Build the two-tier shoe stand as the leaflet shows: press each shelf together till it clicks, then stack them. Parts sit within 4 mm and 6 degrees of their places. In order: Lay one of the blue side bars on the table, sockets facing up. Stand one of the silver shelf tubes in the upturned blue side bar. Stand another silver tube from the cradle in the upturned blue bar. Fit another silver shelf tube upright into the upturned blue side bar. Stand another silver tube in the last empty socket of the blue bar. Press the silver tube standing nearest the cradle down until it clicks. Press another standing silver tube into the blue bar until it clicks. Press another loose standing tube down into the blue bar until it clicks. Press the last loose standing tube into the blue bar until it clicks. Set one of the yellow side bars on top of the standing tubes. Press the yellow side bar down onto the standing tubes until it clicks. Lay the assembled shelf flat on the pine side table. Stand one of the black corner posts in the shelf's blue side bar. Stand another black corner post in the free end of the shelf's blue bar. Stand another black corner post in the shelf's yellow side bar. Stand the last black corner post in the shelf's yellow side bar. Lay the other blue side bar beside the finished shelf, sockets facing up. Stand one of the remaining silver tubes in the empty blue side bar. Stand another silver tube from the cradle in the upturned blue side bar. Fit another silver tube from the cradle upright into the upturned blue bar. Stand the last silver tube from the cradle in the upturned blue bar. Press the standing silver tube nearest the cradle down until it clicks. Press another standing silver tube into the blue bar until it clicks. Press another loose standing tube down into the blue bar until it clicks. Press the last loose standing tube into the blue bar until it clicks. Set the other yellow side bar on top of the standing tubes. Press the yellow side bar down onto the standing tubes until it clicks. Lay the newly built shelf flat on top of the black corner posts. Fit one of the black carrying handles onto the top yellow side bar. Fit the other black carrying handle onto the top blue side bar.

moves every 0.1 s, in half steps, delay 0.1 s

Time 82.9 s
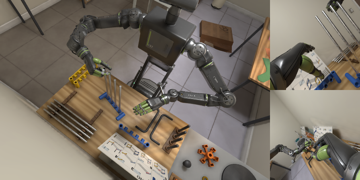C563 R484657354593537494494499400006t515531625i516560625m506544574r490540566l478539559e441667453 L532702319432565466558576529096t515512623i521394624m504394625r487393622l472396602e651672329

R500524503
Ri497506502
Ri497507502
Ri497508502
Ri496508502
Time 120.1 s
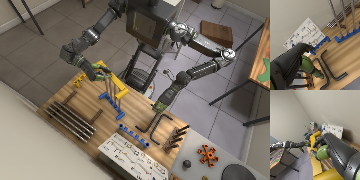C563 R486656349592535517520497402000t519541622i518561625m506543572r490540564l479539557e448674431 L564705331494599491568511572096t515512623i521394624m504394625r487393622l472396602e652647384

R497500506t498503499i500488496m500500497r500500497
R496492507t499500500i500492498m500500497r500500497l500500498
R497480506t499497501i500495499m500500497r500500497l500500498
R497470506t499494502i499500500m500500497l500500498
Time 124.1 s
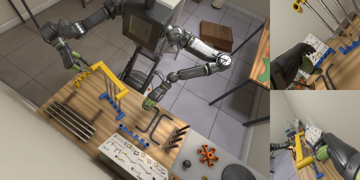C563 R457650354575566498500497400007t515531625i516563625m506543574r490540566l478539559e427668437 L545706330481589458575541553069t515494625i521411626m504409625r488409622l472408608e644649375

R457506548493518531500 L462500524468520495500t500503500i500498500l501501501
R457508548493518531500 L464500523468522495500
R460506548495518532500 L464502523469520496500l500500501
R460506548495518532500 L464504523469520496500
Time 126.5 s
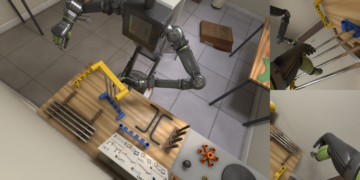C563 R417661391477591466465460415007t515531625i516563625m506543574r490540566l478539559e412668489 L498708353427502432569503427072t515496625i521409626m504410625r488409622l473409609e618677358

hold
L501498501
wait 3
R503498500
hold
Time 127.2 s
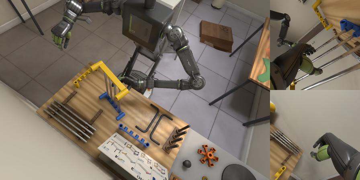C563 R417661391477591466465460415007t515531625i516563625m506543574r490540566l478539559e412668489 L496708354425500433567500425072t515496625i521409626m504410625r488409622l473409609e617677358

hold
hold
L495498491
L488498481
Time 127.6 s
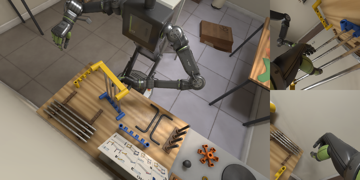C563 R417661391477591466465460415007t515531625i516563625m506543574r490540566l478539559e412668488 L496708354425500433567500425072t515496625i521409626m504410625r488409622l473409609e617677358

L482496478
L479496481
L481498482
L483498485
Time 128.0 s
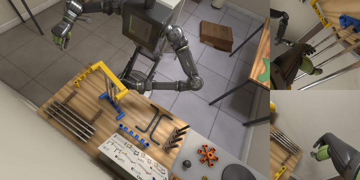C563 R417661391477591466465460415007t515531625i516563625m506543574r490540566l478539559e412668488 L492708349425500433567500425072t515496625i521409626m504410625r488409622l473409609e614677356

hold
L499498499
hold
hold
Lt500496500i500504500m500506500r500506500l500505501
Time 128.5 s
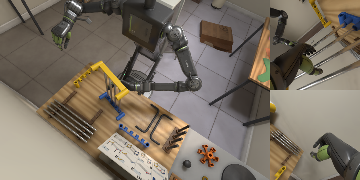C563 R417661391477591466465460415007t515531625i516563625m506543574r490540566l478539559e412668488 L490708347425500433567500425072t515496625i521409626m504410625r488409622l473409609e612678355

Lt500490500i500510500m500512500r500512500l500512500
L501498501499502501500i500510500m500512500r500512500
Lt500491500i500511500m500506500r500506500l500506498
L501498501500500500500t500500499i500499500m500501500r500501500l500499499
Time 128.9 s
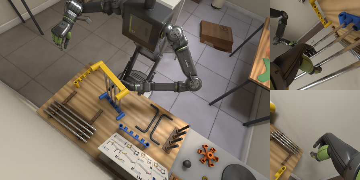C563 R417661391477591466465460415007t515531625i516563625m506543574r490540566l478539559e412668488 L490708347425500434566500425055t515489625i521419626m504420626r488419622l473422609e612678355

Lt500490499i500501499m500502499r500501500l500499500
Lt501479497i500507499m500505499r500502500
Lt502472495i500512498m500507498r500504499
Lm500508498
Lt502471494i499516498m500512498l500504500
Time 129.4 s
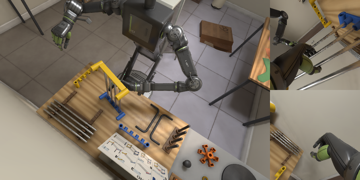C563 R417661391477591466465460415007t515531625i516563625m506543574r490540566l478539559e412668488 L490708347425500434566500425052t515487624i521420625m504420625r487419622l473421609e612678355

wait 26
Lt501471494
hold
hold
hold
hold
hold
hold
hold
hold
hold
hold
hold
hold
hold
hold
hold
hold
Li500513498l503500501
Ll502489498
Ll501489499
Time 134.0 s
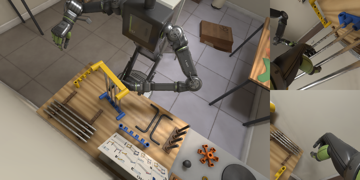C563 R417661391477591466465460415007t515531625i516563625m506543574r490540566l478539559e412668488 L490708347425500434566500425052t515487624i521421625m504421625r487419621l473425609e612678355

Lm501512497l499490498
Ll498490498
Ll498490497
Ll498490497
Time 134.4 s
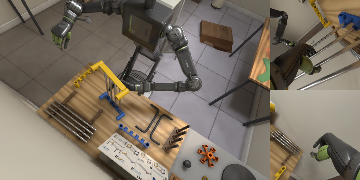C563 R417661391477591466465460415007t515531625i516563625m506543574r490540566l478539559e412668488 L490708347425500434566500425051t515487624i521421625m504421625r487419621l473411607e612678355

Ll498490496
Ll498491496
Lt502471494l498492496
Ll499494497
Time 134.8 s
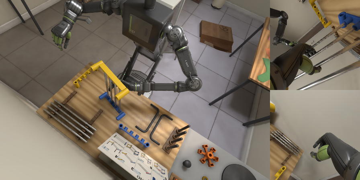C563 R417661391477591466465460415007t515531625i516563625m506543574r490540566l478539559e412668488 L490708347425500434566500425051t515487624i521421625m504421625r487419621l471397603e612678355

Ll499496497
L501494501l499496497
L501480501
L503462503501498501500l500499500
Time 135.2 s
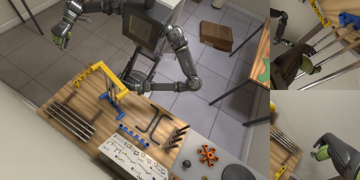C563 R417661391477591466465460415007t515531625i516563625m506543574r490540566l478539559e412668488 L490708347425500434566500425051t515487624i521421625m504421625r487419621l469391598e612678355

L501456507510492502500t500471494
L500460511518484502500t498471494l500499500
L500460514524480502500t498471494
L498462516527478502500t497471494m500511498
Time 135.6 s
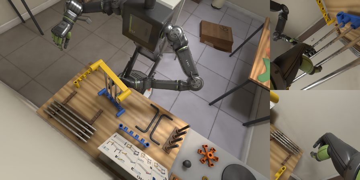C563 R417661391477591466465460415007t515531625i516563625m506543574r490540566l478539559e412668488 L490701348429505430571506429051t518487624i521420625m504421625r487420621l469389598e613676355

L498466516528476504500l500499499
L500470514530476502500
L500474514528478501500r501503500e471490484
L501478513527478502500e467494485
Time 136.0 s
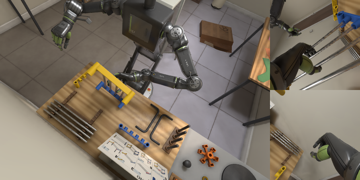C563 R417661391477591466465460415007t515531625i516563625m506543574r490540566l478539559e412668488 L490695350442520421581520446051t516487624i521421625m504421626r487420621l469390599e608674352

Re499496501 L501482513528478504500l499497498
L500486511530478502500t498471494
L501490510528476501500
L500492508527476502500
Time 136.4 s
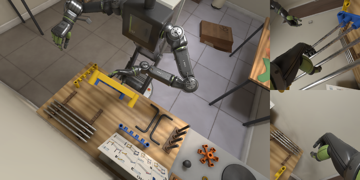C563 R417661391477591466465460415007t515531625i516563625m506543574r490540566l478539559e412667489 L490692353455537418589531466051t516487624i521421625m504421626r488420621l469389598e601674349

L500492508528478504500
L500492508528478504500m500512497
L501494510527478502500
L501494510528478501500
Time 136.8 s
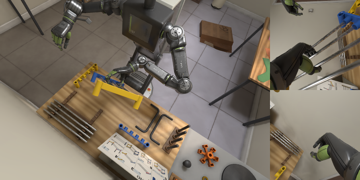C563 R417661391477591466465460415007t515531625i516563625m506543574r490540566l478539559e412667489 L491692354469554421592537489051t516487624i521421625m504421626r488420622l468388597e593677349

L501494507528476501500
L501492507527476502500
L501494507528478504500
L503494506528478504500e462500503
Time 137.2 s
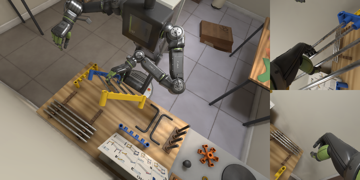C563 R417661391477591466465460415007t515531625i516563625m506543574r490540566l478539559e412667489 L491692356481569430592538513051t515487624i521421625m504421626r488420622l468388597e583679349

L503492506527476502500
L503492506527476502500
L501496507528478501500
L501498504530478502500
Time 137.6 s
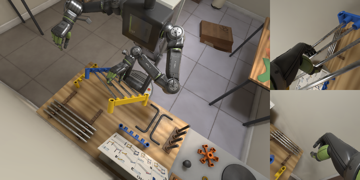C563 R417661391477591466465460415007t515531625i516563625m506543574r490540566l478539559e412667489 L491692358491582444586534537051t515487624i521421625m504421626r488420622l468388597e576680349

L501510504528478504500
L503526506527478502500
L503548506527478502500
L504568504527478502500
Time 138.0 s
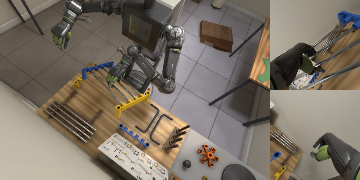C563 R417661391477591466465460415007t515531625i516563625m506543574r490540566l478539559e412667489 L491696359498593462578525557052t515487624i521421625m504421626r488419622l468388597e571684352

L504586504527478502500e516542523
L504596504524480502500t500471494
L504598504521482502500
L504598507521484502500i500514498r500504500
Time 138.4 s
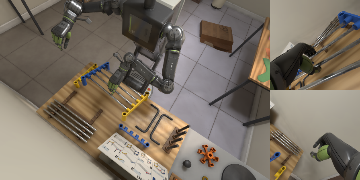C563 R417661391477591466465460415007t515531625i516563625m506543574r490540566l478539559e412667489 L492714361501598481567513573051t515487624i521421625m504420626r488419622l468388597e574694357

L504596504520484503500
L504588504518486502500e518528525
L503568503511490500500i500512498
L504546502506494500500
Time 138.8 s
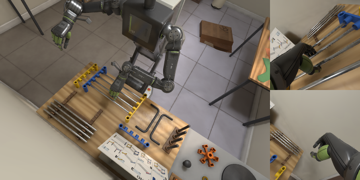C563 R417661391477591466465460415007t515531625i516563625m506543574r490540566l478539559e412667489 L492736362501600497558502582051t515487624i521421625m504420626r488419622l468388597e578703364

L504522502
hold
hold
hold
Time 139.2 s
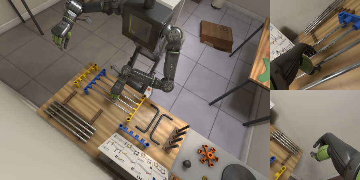C563 R417661391477591466465460415007t515531625i516563625m506543574r490540566l478539559e412667489 L492743363501600500555500583052t515487624i521420625m504420626r488419622l468388597e580705366

hold
hold
hold
hold
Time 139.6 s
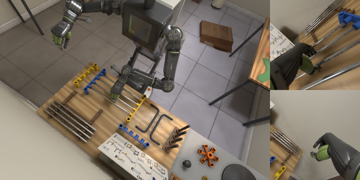C563 R417661391477591466465460415007t515531625i516563625m506543574r490540566l478539559e412667489 L492743363501600499555500583052t515487624i521420625m504420626r488419622l468388597e580705366

L501496501t501471494
Lr500505499
L503500500
L503506500499502499500
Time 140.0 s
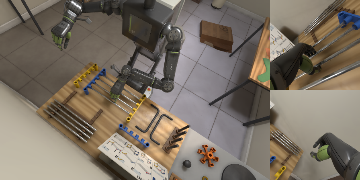C563 R417661391477591466465460415007t515531625i516563625m506543574r490540566l478539559e412667489 L492743363501600499555500583052t515487624i521420625m504420626r488419622l468388597e579705366

L504512502497502497500t500471494
L503514503
L501510501
hold
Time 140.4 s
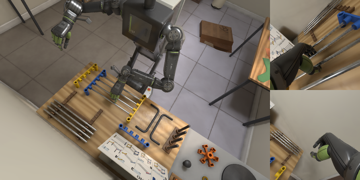C563 R417661391477591466465460415007t515531625i516563625m506543574r490540566l478539559e412667489 L492746363503600498556500583052t515487624i521420625m504421626r487420621l468388597e580705367

Li499512499
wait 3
Li500513498
L504496499
Lt499471494
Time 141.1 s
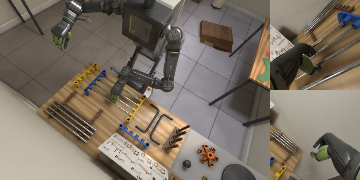C563 R417661391477591466465460415007t515531625i516563625m506543574r490540566l478539559e412667489 L492746363503600498556500583051t515487624i521421625m504421626r487420621l468388597e580705367

hold
hold
R488496511 Lt499479497i500509499m501508498r500503500
R472496523 Lt500494500i500503500m500502500r500501500
R454498535 Lt500501500i500499500m500499500r500499500
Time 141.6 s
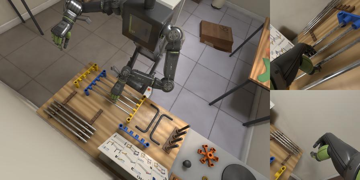C563 R416661392477591466465460415007t515531625i516563625m506543574r490540566l478539559e412667490 L492746362503600498556500583052t515487624i521420625m504421626r487420622l468388597e580705367

R442498543497500500500 L503494500t500503500i500497500m500497500r500496500
R438496548 L503480500t500505500i500495500m500495500r500494500
R443496545 L501464501t500510500i500488500m500489500r500491500l502504503
R455496534 L501460501t500507500i500492500m500492500l503505504
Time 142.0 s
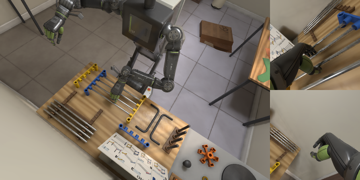C563 R404661401478591465465459416007t515531625i516563625m506543574r490540566l478539559e414661506 L492745362502600498556500583059t515491625i521417625m504417626r487416622l468388597e580705366

R470498523 L503462500t500503500i500497500l503505504
R486498511 L503476500l501504502
Lt500499500l501504502
Ll500503502
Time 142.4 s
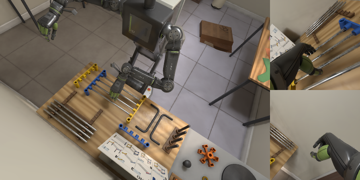C563 R396661406478591465465459416007t515531625i516563625m506543574r490540566l478539559e417656514 L492737363502600498556500583073t515498625i521410626m504409626r487409622l472395602e578703365

Ll500503502
Ll500504502
Ll500506503
R506498500 Ll500506503
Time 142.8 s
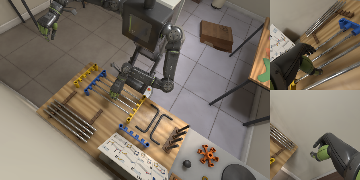C563 R396661406478591465465459416007t515531625i516563625m506543574r490540566l478539559e417656514 L492737363503600498556500583073t515497625i521410626m504409626r487409622l472402606e578703365

hold
hold
R504496502
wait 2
Li500499500
Lt500503500i501495500m500498500r500507499l501502501
Lt500509500i502490500m501493500r500525491l502520503
